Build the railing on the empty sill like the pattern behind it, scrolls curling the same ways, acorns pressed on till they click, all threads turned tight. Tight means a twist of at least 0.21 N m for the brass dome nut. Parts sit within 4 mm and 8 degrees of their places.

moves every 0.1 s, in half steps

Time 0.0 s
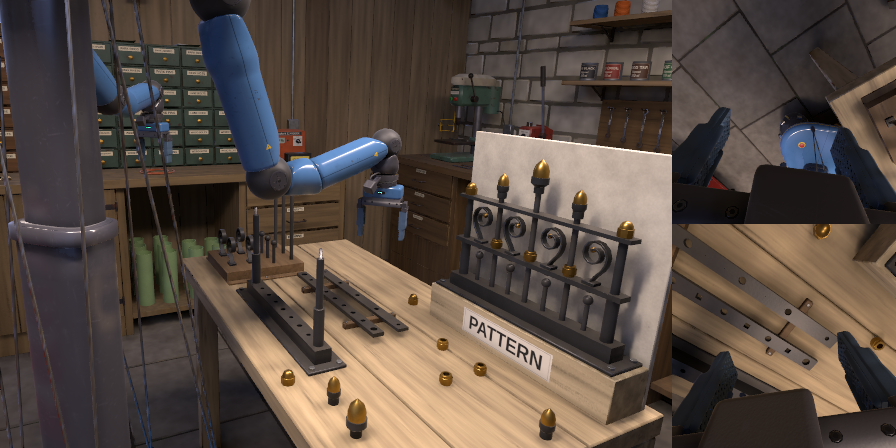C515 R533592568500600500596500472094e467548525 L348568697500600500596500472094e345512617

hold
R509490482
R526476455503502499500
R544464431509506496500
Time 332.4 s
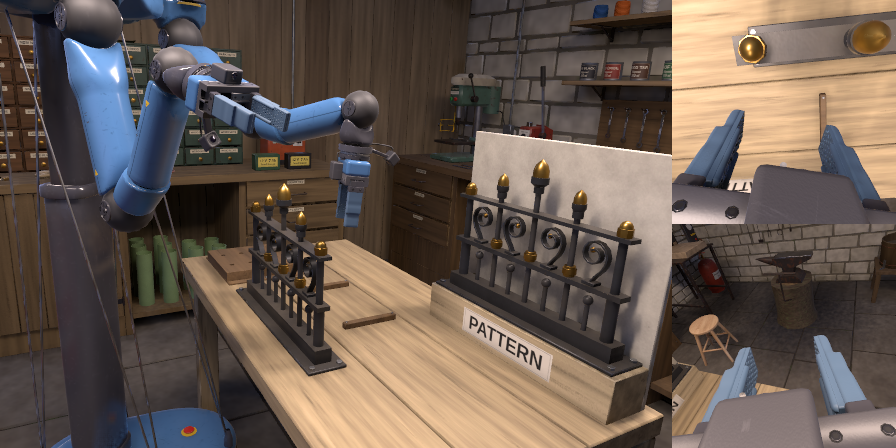C515 R479514432572529437434500425054e401561500 L511570519489599494475503597070e455521573

L568480584487440520500
L560478582485440519500
L551476582483440518500
L543472580483438516500
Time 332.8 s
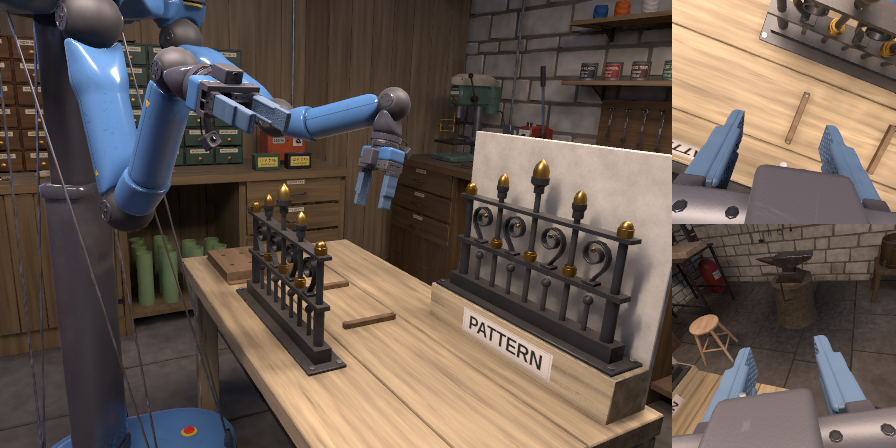C515 R479514432572529437434500425054e401561500 L523565536482596479439506579070e464521588

L534472580479438514500
L528470579478440511500
L522468578479440509500
L517466577478438507500
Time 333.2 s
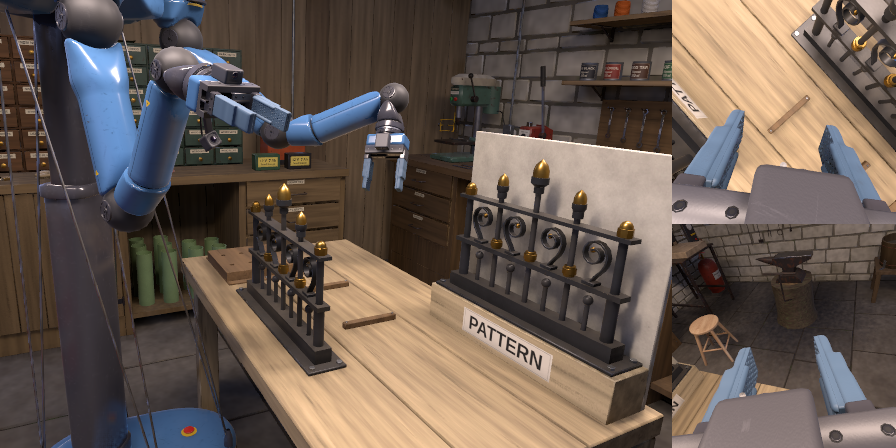C515 R479514432572529437434500425054e401561500 L531558556491588454407508535070e463531603

L511466576478438504500
L507464576477440501500
L503464579477440501500
L500464580478438499500
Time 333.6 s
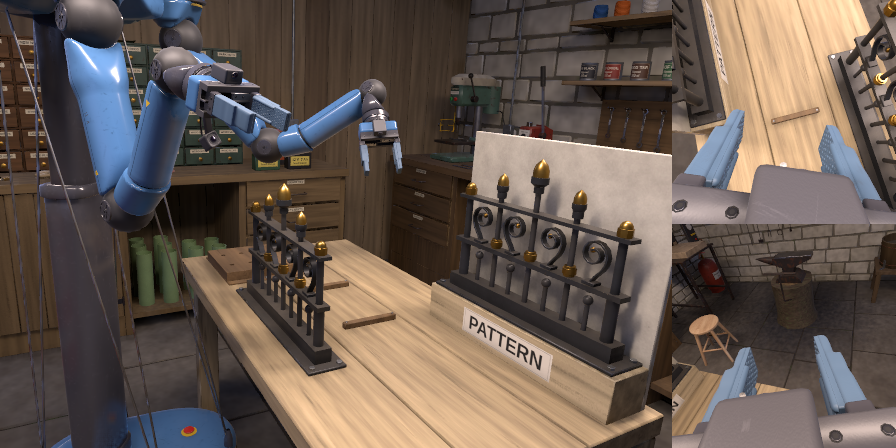C515 R479514432572529437434500425054e401561500 L532550573515579440401509487070e454543616

L497462582480438496500
L495460586479438493500
L494460588480438491500
L490460590481438492500
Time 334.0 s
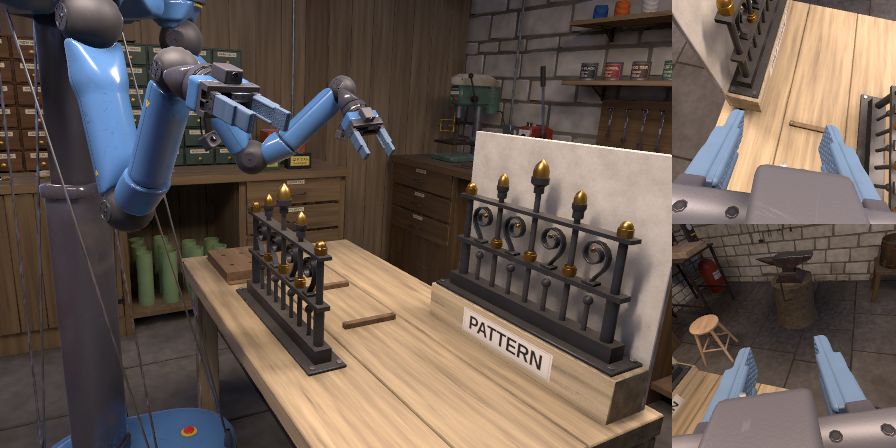C515 R479514432572529437434500425054e401561500 L531541592548567443419508442070e441552624

L487460595482438491500
L484460601484438487500
L479460607486438483500
L476460612488436484500
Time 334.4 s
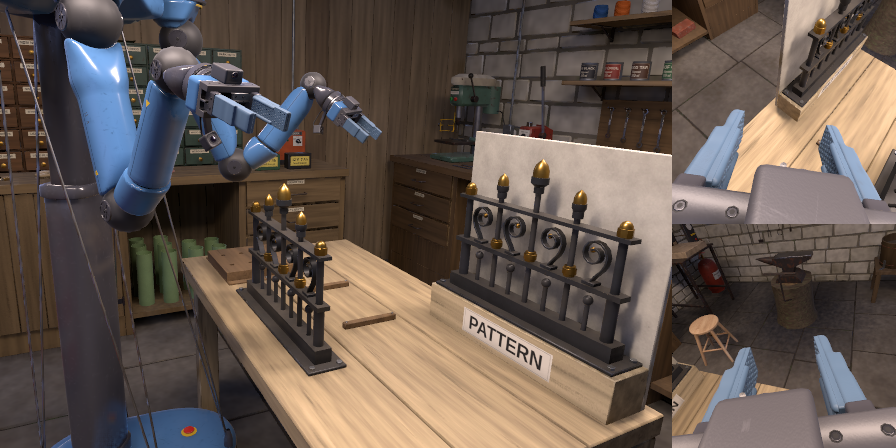C515 R479514432572529437434500425054e401561500 L527533614576555465456505411070e428558627

L471462616491438484500
L470464620493440483500
L467468621496444482500
L464470622498446483500
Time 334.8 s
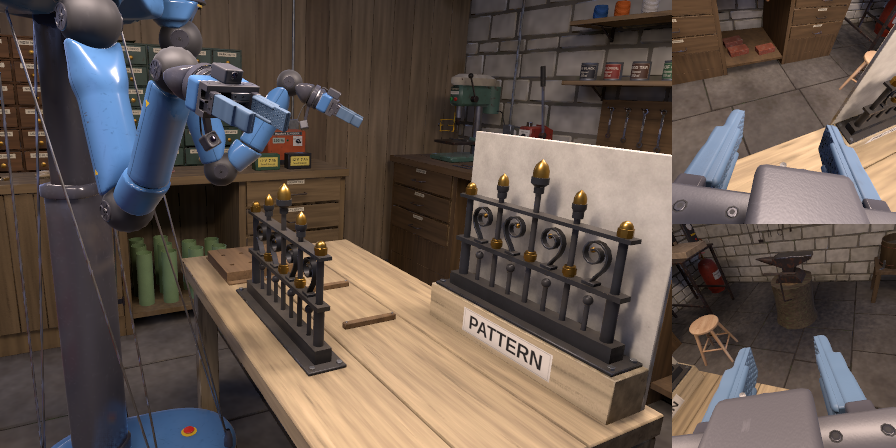C515 R479514432572529437434500425054e401561500 L519524640590543501500502400070e418562628

L463470623500448484500
L465470624501450485500
L469474622503454486500
L471474616504458488500
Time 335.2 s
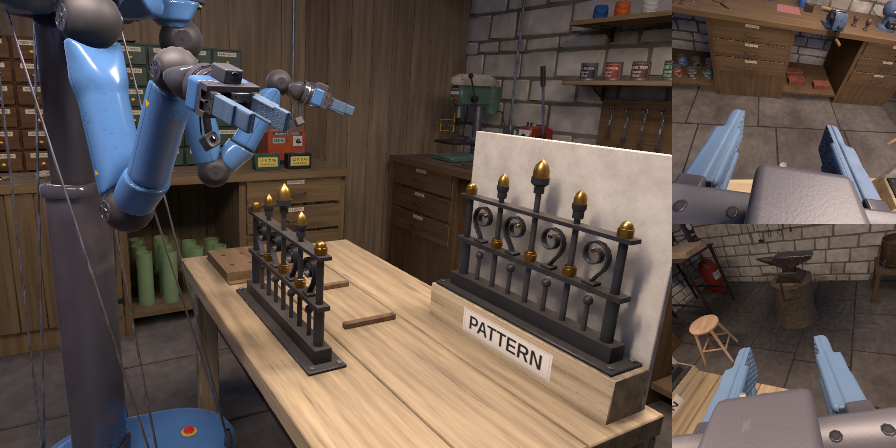C515 R479514432572529437434500425054e401561500 L511518667588532534536499407070e413563630

L482478593504474493500
L493484564
L500492534
hold
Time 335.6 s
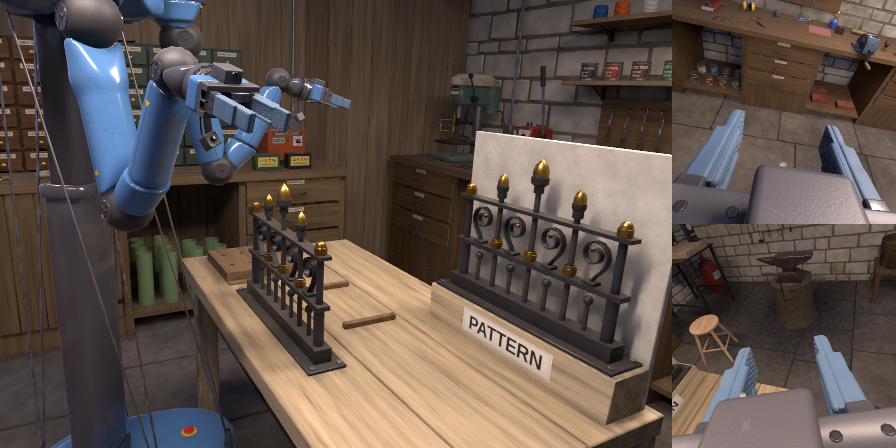C515 R479514432572529437434500425054e401561500 L508514682585528544547499411070e416562633

hold
hold
hold
hold
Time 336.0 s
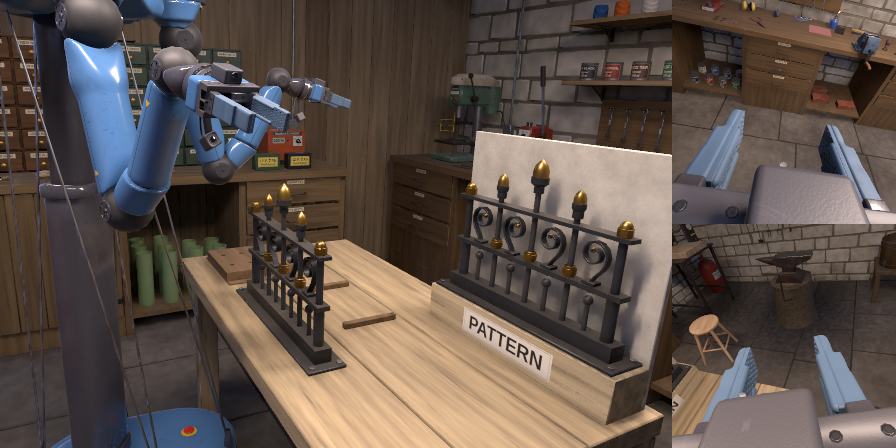C515 R479514432572529437434500425054e401561500 L508514681585529545547500411070e416562633

hold
hold
hold
hold
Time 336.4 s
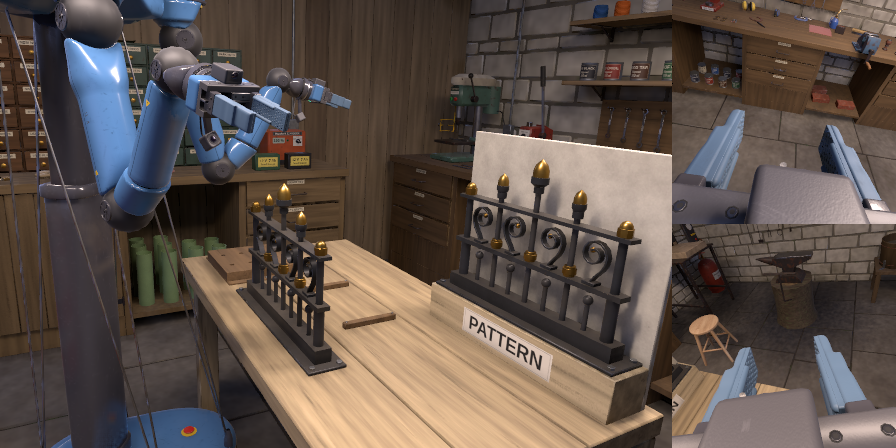C515 R479514432572529437434500425054e401561500 L508514682585529545547500411070e416562633

hold
hold
hold
hold
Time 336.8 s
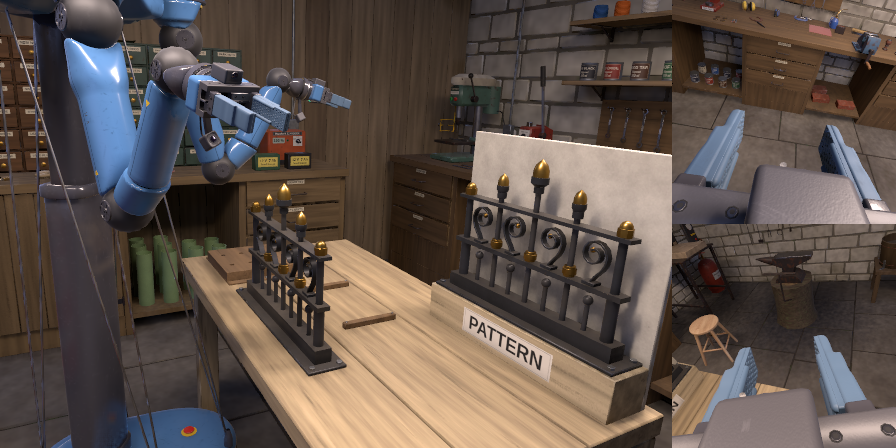C515 R479514432572529437434500425054e401561500 L508514681585529545547500411070e416562633

done
